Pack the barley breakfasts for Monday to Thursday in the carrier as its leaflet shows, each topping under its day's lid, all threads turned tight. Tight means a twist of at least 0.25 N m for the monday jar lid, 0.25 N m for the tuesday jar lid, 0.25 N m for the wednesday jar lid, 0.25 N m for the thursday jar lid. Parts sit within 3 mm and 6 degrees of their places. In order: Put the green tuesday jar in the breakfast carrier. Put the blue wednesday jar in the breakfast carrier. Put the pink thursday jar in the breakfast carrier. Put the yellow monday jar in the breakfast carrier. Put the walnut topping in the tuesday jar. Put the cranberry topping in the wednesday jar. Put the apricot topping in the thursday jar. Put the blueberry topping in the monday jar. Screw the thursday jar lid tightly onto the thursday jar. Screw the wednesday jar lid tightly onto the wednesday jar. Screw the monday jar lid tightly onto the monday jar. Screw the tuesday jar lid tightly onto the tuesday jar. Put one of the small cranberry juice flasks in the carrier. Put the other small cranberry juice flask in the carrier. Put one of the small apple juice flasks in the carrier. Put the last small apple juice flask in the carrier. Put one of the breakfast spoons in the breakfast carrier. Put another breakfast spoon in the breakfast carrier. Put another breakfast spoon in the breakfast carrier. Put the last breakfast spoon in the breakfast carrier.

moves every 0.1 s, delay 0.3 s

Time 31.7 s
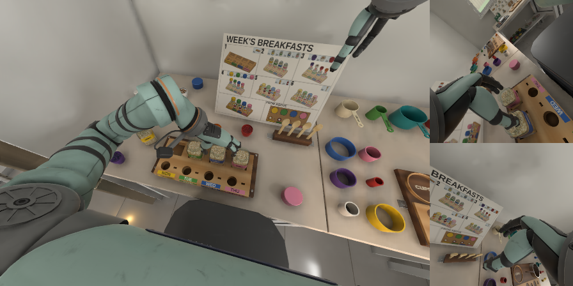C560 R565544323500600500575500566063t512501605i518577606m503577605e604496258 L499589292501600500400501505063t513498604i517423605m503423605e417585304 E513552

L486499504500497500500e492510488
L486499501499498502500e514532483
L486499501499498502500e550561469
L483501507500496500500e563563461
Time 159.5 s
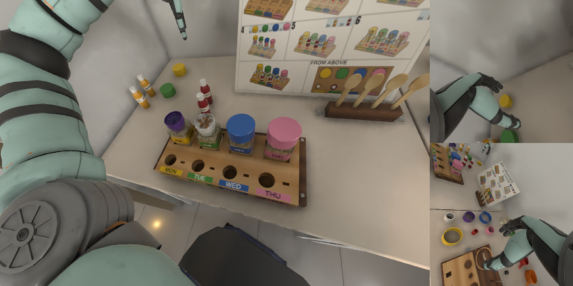C556 R650515233500600500472500596064t512501605i518578605m504578605e615514174 L465543380500600499523499403068t513501605i517420605m504420605e412518314 E533540

L470531528501481500500
L475525523501484500500
L483517516501489501500
L489510510501493501500
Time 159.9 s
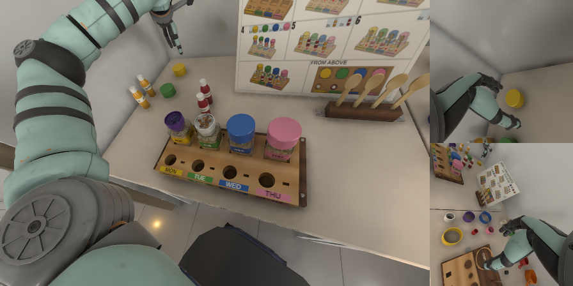C556 R650515233500600500472500596064t512501605i518578605m504578605e615514174 L450559395500600499553499415068t513501605i517420605m504420605e415524317 E533540

L494506505501496500500
L497502502
L499499500500499500500
hold
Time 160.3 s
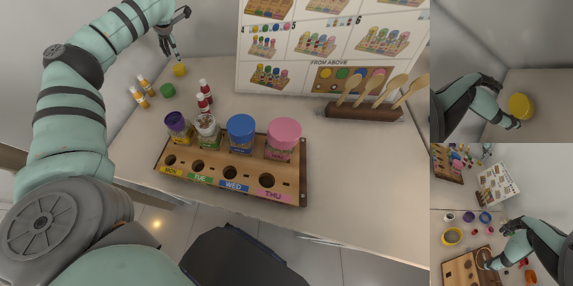C556 R650515232500600500472500596064t512501605i518578605m504578605e615514174 L442568403500600499568500427068t513501605i517420605m504420605e420528320 E533540

hold
hold
hold
hold
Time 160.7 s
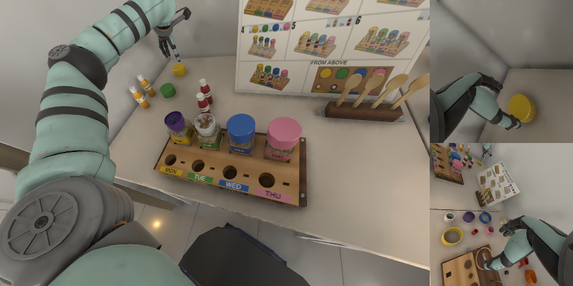C556 R650515232500600500472500596064t512501605i518578605m504578605e615514174 L441569404500600499569500428068t513501605i517420605m504420605e421529320 E533540

L500499498
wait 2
L500503499
L501510498
L501516498
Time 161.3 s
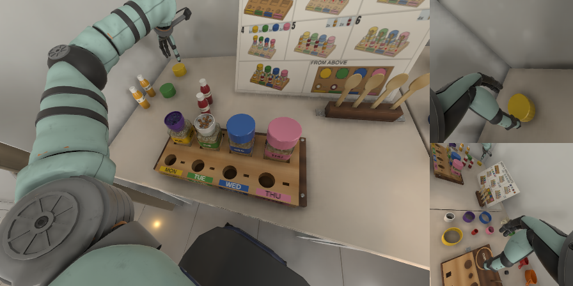C556 R650515232500600500472500596064t512501605i518578605m504578605e615514174 L441569403500600500569500428068t513501605i517420605m504420605e420529320 E533540

L500519499
L500519499
L500517498
L500511499
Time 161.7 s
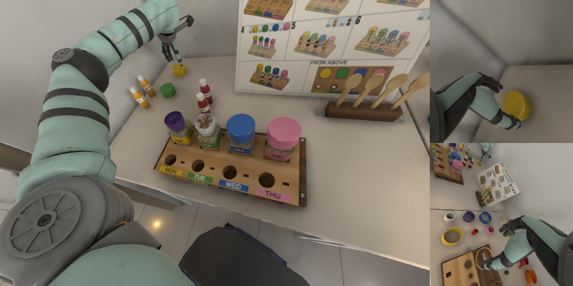C556 R650515232500600500472500596064t512501605i518578605m504578605e615514174 L442575403500600500569500428068t513501605i517420605m504420605e420530321 E533540

L499506499
L499502499
hold
hold
